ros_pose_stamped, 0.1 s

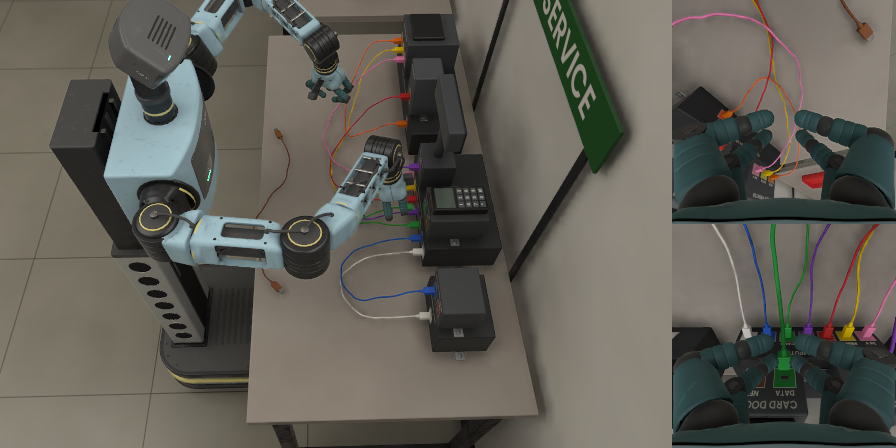R 562 -28 135, 24 0 -97, 0 100 0, 17, tips 19 -17 109, 19 17 109, -19 13 129, -19 -14 130. L 409 305 191, 13 22 -97, -86 51 0, 17, tips 19 17 109, 19 -16 109, -19 -21 131, -19 21 131. Base. Camera 382 -783 1270, 2 53 -85, 100 -3 1
right_pose: {position: {x: 0.5619, y: -0.0277, z: 0.1353}, orientation: {x: 0.000, y: 0.993, z: 0.000, w: 0.121}}
right_gripper: {position: 0.0174}
right_thumb: {thumb_x: 0.0186, thumb_y: -0.0166, thumb_z: 0.1092}
right_index: {index_x: 0.0186, index_y: 0.0170, index_z: 0.1091}
right_middle: {middle_x: -0.0186, middle_y: 0.0134, middle_z: 0.1291}
right_ring: {ring_x: -0.0186, ring_y: -0.0136, ring_z: 0.1298}
left_pose: {position: {x: 0.4086, y: 0.3049, z: 0.1911}, orientation: {x: -0.492, y: 0.861, z: 0.064, w: 0.113}}
left_gripper: {position: 0.0168}
left_thumb: {thumb_x: 0.0186, thumb_y: 0.0166, thumb_z: 0.1093}
left_index: {index_x: 0.0186, index_y: -0.0164, index_z: 0.1093}
left_middle: {middle_x: -0.0186, middle_y: -0.0213, middle_z: 0.1308}
left_ring: {ring_x: -0.0186, ring_y: 0.0215, ring_z: 0.1311}
base: {forward: 0.0000, left: 0.0000, turn_left: 0.000}

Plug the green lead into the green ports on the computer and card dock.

right_pose: {position: {x: 0.5786, y: -0.0274, z: 0.1350}, orientation: {x: -0.001, y: 0.993, z: 0.000, w: 0.117}}
right_gripper: {position: 0.0177}
right_thumb: {thumb_x: 0.0186, thumb_y: -0.0168, thumb_z: 0.1093}
right_index: {index_x: 0.0186, index_y: 0.0169, index_z: 0.1092}
right_middle: {middle_x: -0.0186, middle_y: -0.0002, middle_z: 0.1233}
right_ring: {ring_x: -0.0186, ring_y: 0.0003, ring_z: 0.1238}
left_pose: {position: {x: 0.4087, y: 0.3050, z: 0.1909}, orientation: {x: -0.492, y: 0.861, z: 0.064, w: 0.113}}
left_gripper: {position: 0.0170}
left_index: {index_x: 0.0186, index_y: -0.0164, index_z: 0.1094}
left_middle: {middle_x: -0.0186, middle_y: -0.0214, middle_z: 0.1307}
left_ring: {ring_x: -0.0186, ring_y: 0.0214, ring_z: 0.1312}
